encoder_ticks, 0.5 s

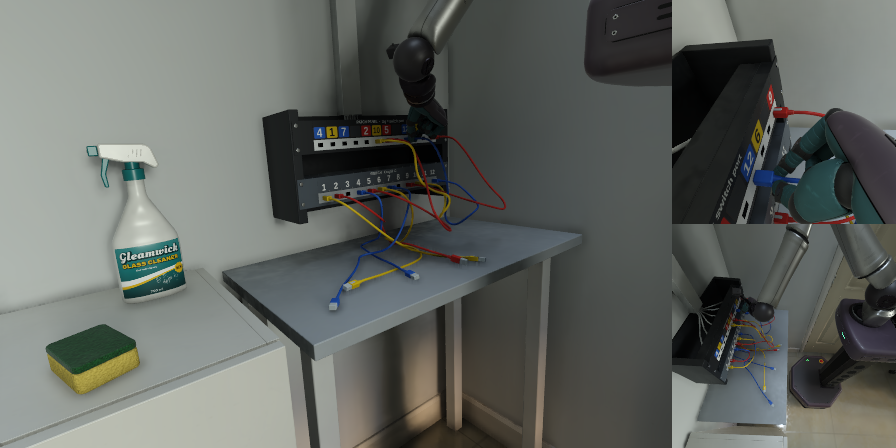R joints 21 55 35 106 69 -69 19, 605 -82 1049, 69 -10 -72, -14 -99 0, 0, tips 12 41 123, 16 56 126, 7 45 63, -10 41 57, -22 40 52. Torso joints 851. Base. Camera -40 586 1031, 82 -53 -20, -56 -83 -8
2283,2677,2449,3251,2837,1258,2267,0,12,41,123,16,56,126,7,45,63,-10,41,57,-22,40,52,851,0,0,2048

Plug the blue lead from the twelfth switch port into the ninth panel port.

2300,2668,2455,3287,2804,1256,2298,12,16,27,125,15,65,125,6,43,74,-10,40,65,-21,39,57,850,1,0,2049
